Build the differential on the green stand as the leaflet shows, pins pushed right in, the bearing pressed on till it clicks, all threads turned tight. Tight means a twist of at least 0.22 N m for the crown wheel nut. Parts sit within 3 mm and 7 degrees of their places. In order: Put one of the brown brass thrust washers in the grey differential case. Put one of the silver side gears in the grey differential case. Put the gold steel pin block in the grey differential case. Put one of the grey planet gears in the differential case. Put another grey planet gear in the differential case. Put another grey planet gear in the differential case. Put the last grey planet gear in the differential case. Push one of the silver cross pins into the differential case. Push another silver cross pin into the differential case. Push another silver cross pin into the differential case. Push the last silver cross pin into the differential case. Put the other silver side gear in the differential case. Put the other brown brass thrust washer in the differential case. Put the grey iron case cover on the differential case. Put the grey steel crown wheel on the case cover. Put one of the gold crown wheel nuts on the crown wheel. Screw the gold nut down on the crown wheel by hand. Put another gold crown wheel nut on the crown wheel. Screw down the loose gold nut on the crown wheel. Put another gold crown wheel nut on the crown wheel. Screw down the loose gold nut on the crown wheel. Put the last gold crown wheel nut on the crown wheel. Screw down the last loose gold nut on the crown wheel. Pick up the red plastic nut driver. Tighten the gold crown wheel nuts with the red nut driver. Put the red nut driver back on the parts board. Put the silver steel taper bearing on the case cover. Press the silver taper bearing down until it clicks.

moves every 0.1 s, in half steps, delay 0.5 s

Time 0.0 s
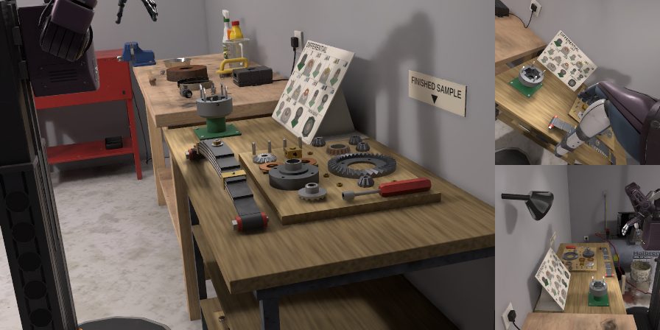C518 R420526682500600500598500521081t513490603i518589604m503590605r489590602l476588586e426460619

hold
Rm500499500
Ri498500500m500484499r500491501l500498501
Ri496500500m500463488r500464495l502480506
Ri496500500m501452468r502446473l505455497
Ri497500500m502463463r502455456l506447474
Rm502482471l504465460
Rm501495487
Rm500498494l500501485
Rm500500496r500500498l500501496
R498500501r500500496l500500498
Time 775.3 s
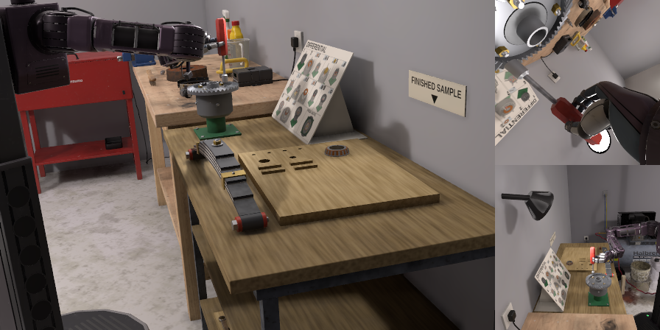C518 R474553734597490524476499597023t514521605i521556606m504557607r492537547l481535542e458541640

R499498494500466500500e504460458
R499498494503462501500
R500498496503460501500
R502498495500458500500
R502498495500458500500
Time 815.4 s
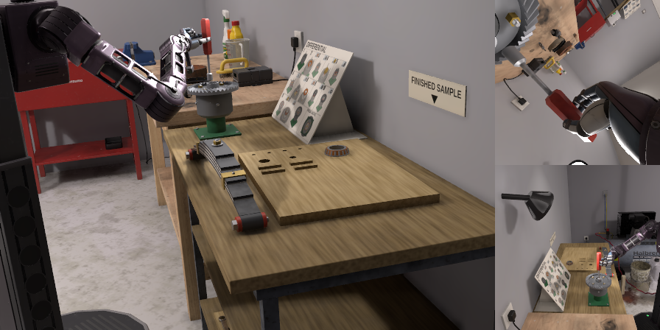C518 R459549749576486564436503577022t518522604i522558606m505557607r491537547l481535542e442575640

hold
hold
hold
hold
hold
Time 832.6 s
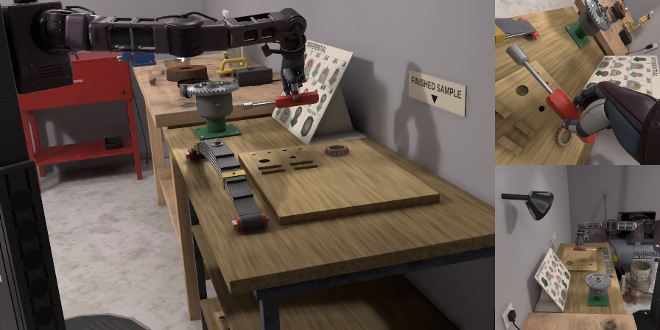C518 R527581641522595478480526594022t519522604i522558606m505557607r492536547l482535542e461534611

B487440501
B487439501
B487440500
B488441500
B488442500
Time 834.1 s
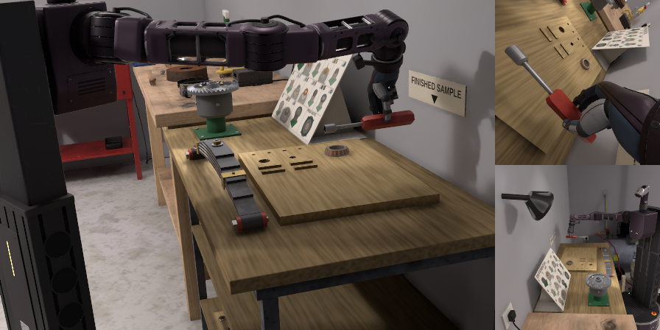C518 R572581570522595479480526594022t519522604i522558606m505557607r492536547l482535542e505534540

hold
hold
hold
hold
R497502499
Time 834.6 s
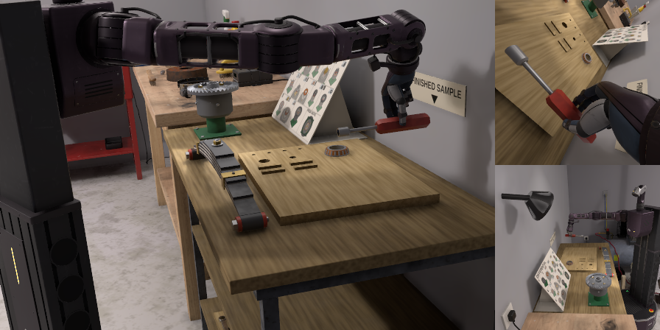C518 R577581563522595478480526594022t519522604i522558606m505557607r492536547l482535542e511534531

R496516502e501518502
R496532502e501536502
R496546500e500550500
R497550499e500548500
R496552500e501548502
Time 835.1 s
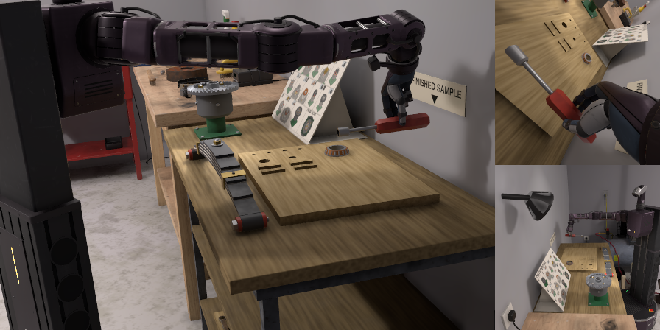C518 R577582563522595478480526594022t519522604i522558606m505557607r492536547l482535542e511534531

R496542502e501544502
R496540502e501544502
R498534501e501542502
R497522499e501534502
hold
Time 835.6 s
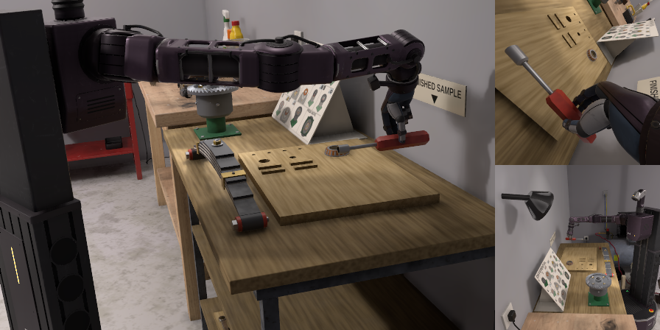C518 R576594563522595478480526594022t519522604i522558606m505557607r492536547l482535542e511545531

hold
hold
hold
hold
hold
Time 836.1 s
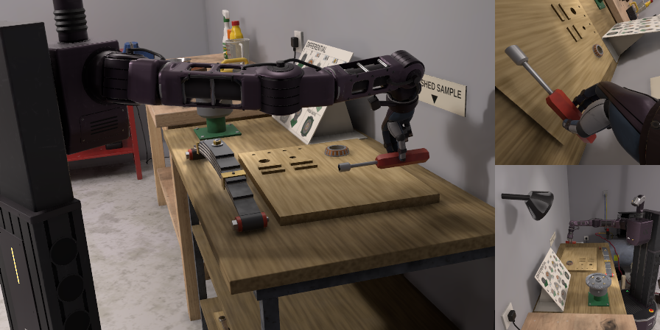C518 R577601563522595478480526594022t519522604i522558606m505557607r492536547l482535542e511554531

R496498502
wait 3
R494514496
R492530493e495508489
R490542489e496510487
R490546489
R490542494
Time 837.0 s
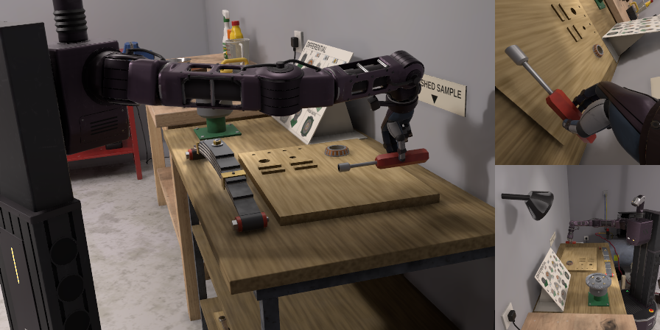C518 R576601563522595478480526594022t519522604i522558606m505557607r492536547l482535542e511554532

R495532498
R496526500
R496522502t498516495i499491498m499491497
R496512502t499506499i500497499m500497499
Rt500499500i500501500m500501500
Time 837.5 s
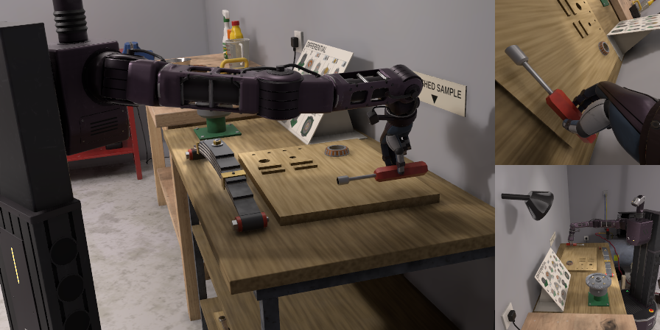C518 R575611561522595478480526594022t519522604i522558606m505557607r492536547l482535542e510557529

Rt500497500i500503500m501503500
Rt500495500i500505500m500505500
Rt497486499i500514498m500514498r500498503l500499503
Rt496490500i498510499m500510499r500499503
Rt495494500i498506499m500506499r500498506l501498505
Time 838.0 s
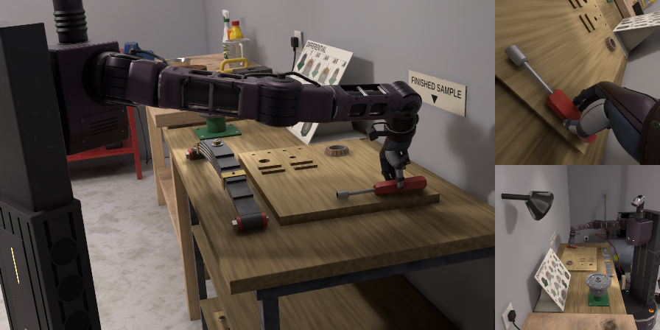C518 R575616561522595478480526594024t518521605i522558606m504557607r492536547l482535542e510559530

Ri498500500r500500504l500499502
Rl501498503
R498496501i500499500r500500502l501499502
R498480501t499500500i500499500l501499502
R498462501
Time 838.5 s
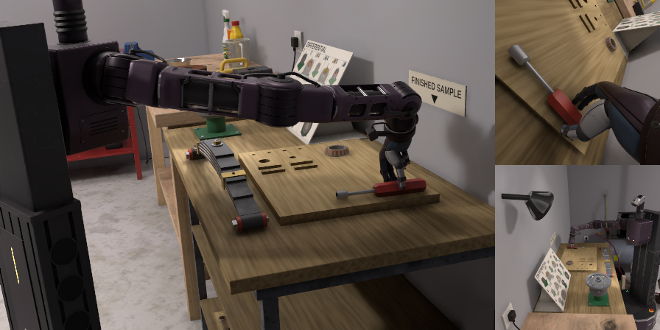C518 R575616561522595478480526594048t516510604i521570605m505570606r492535549l481534545e510559530

R496446500r500500501l500500501
R496440500
R497446499m500499499
R498458501r500499501l500501501
R498476501e500484500
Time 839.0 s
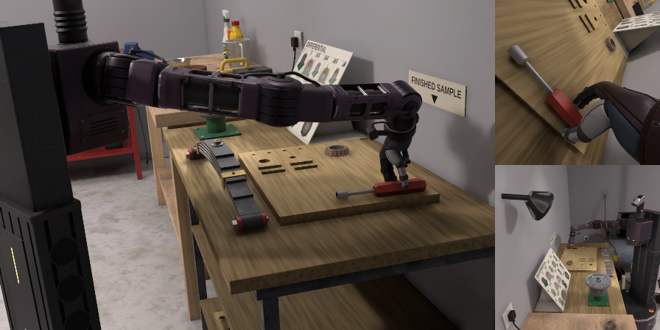C518 R575614561522595478480526594047t513510605i520569605m505569606r492534554l482532549e510558529

hold
hold
hold
hold
hold
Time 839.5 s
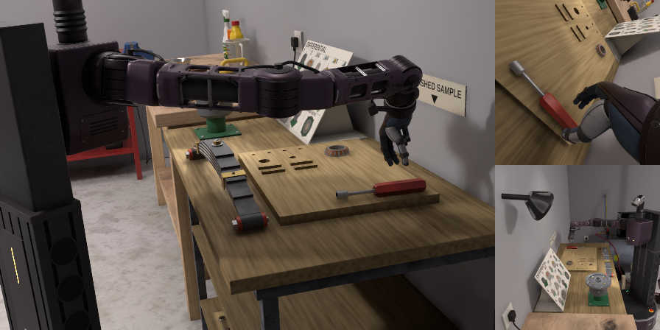C518 R575602561522595478480526594046t513510605i520569605m505569605r492534555l482532550e510554528

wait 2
R493500517502506499500t500488500i500512500m500512500
R488500539504512500500t500483499i500515500m500518500
R482502564507522501500t500484499i500513500
R476504585510530502500i500508499
R471506601511536504500t500497500
R470506608512536503500i500502500
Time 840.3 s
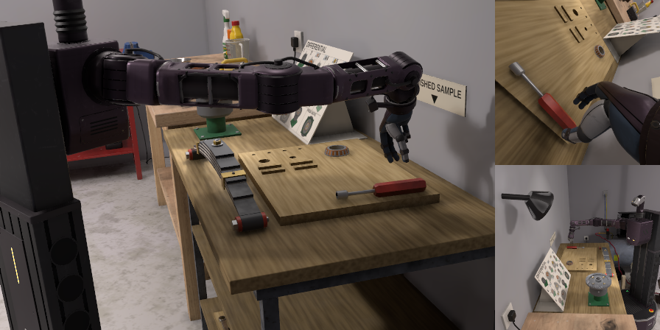C518 R575601561522595478480526594046t513510605i520569605m505568605r492534555l482533550e510552528

R470506612512538503500
R470504612512540503500e508502536
R470504612513540505500e507500541
R470504612512540503500
R469506610512540503500
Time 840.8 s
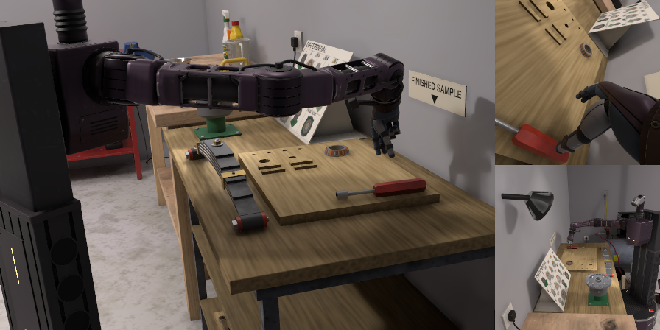C518 R570603581515597481503519598081t512492604i520586605m505586605r492534555l482533550e511555530

R467506611512540503500
R469506610514538502500
R469506610514538502500
R472506600512536503500
R473504586511532504500e493504572
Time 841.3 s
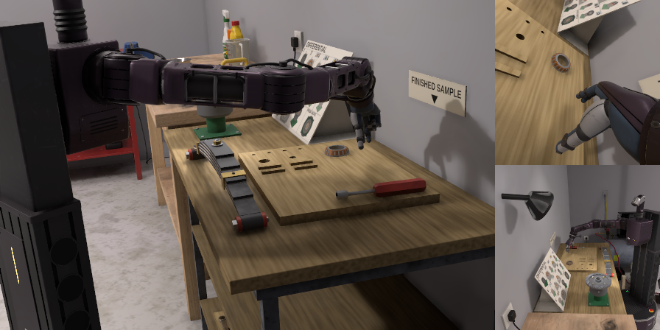C518 R562605610507599487536510593081t512493604i520586605m505586605r492534555l482533550e513556542

R479502563507524501500e492500553
R485500543504516500500e493498537
R493500521503508501500
hold
hold
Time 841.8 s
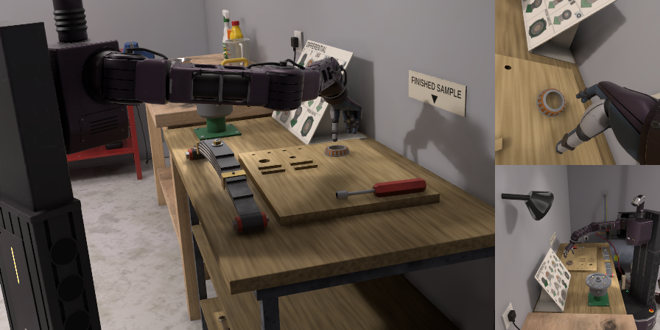C518 R555607638501600497565502576081t512493604i520586605m505586605r492534555l482533550e512558561

hold
hold
hold
hold
hold
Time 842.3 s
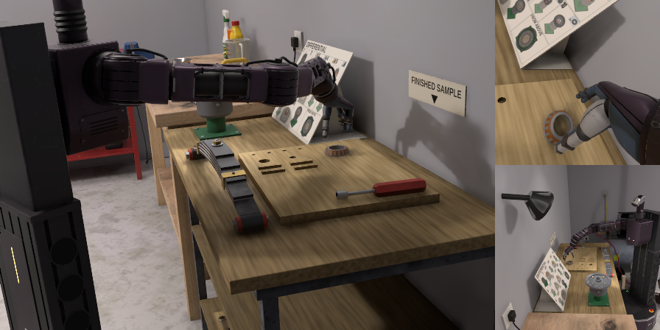C518 R553607646500600500572500569081t512493604i520586605m505586605r492534555l482533550e511558567

hold
hold
hold
R499498498
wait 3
R496512497
R496526495
R497536493501502497500
R497538493
R496532495
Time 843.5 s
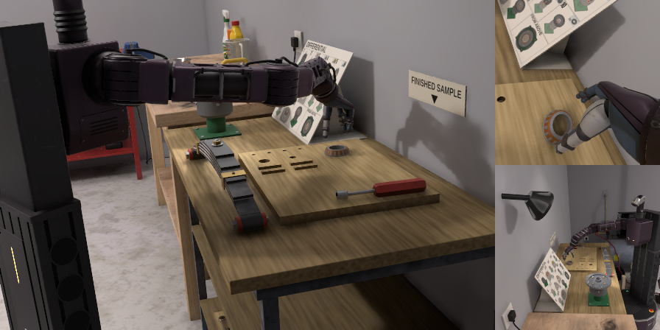C518 R553607645500600500572500570081t512493604i520586605m505586605r492534555l482533550e511558567

R496528497
R497522499
R497520499
hold
R498502501
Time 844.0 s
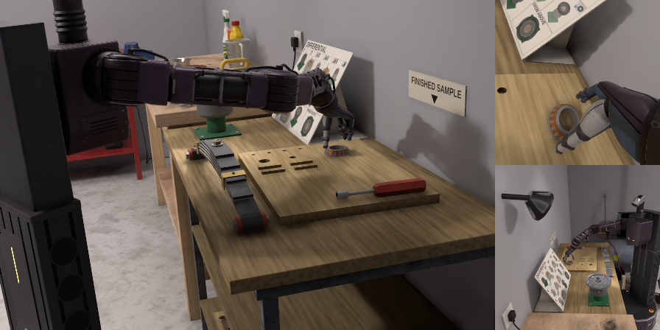C518 R553615644501600500572499569081t512493604i520586605m505586605r492534555l482533550e511562565

hold
Rt500506500i500496500m500494500
hold
Rm500494500
Rt500504500i500497500m500494501
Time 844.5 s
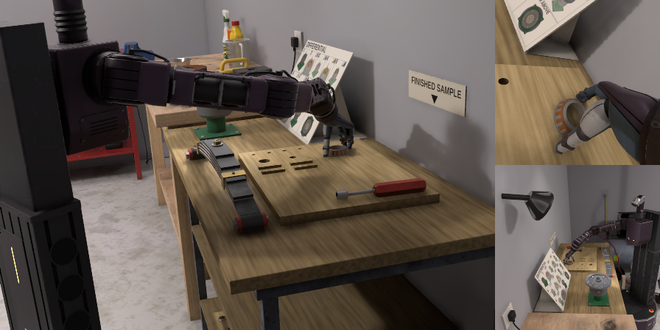C518 R553620644501600500572499569081t512493604i520586605m505586605r492534555l482533550e510564566

Rt500505500i500496500m500494500
Rt500506500i500496500
Rt500505500i500496500m500499500
Rt500500501i500496500
Ri500496500
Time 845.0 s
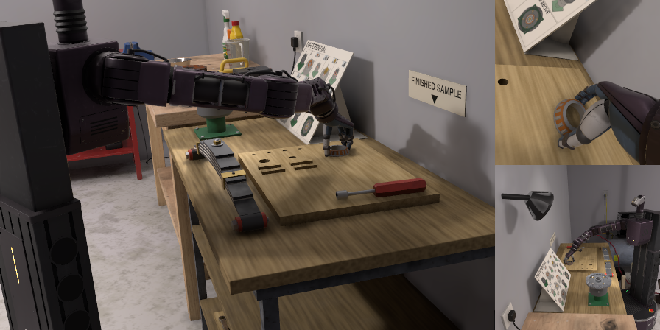C518 R553620644501600500572499569069t513499604i520581605m505579605r492534555l482533550e510564566

Rt500508500i500498500m500496500l500500499
Rt501517499i499496500m500493499r500500498l500500498
Rt501523498i499493500m500491499
Rt501520499i499492501m500491499r500500497l501500498
Ri499490501m500489499l501500498
Rr500500498
Rr500500498l500500498
hold
R496496500t500519498r500500498l500500498
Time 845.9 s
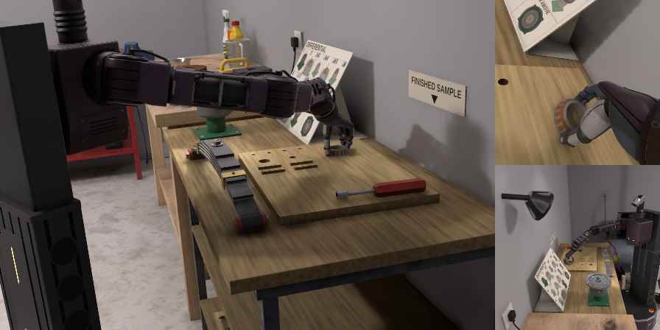C518 R553619644501600500572499569060t513504605i520577605m505577605r492534553l482533548e510564566

R496488500
R497480499i500491500r500500498l500501498
R498472501
R496474502
R496476502r500501499l500501499
R497482499
hold
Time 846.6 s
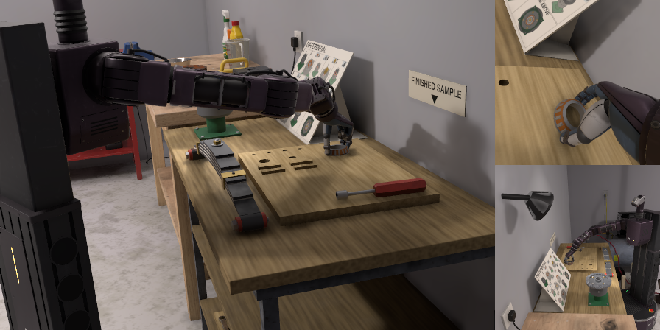C518 R553618644501600500572499569060t513504604i520576606m505576605r492533550l482533545e510564565

hold
Ri499491500r499501499
hold
hold
hold
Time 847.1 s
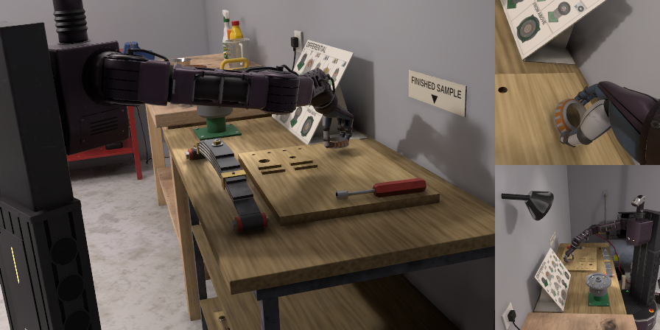C518 R552613644501600500572499569060t512504604i520576606m505576605r492534548l482535543e511562565

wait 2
R496478502
R491458504500498500500
R476446516500490500500
R461446530500482500500
R443444547500474500500e499472521
R428448559498470501500e494474529
R418448566500466500500e492478539
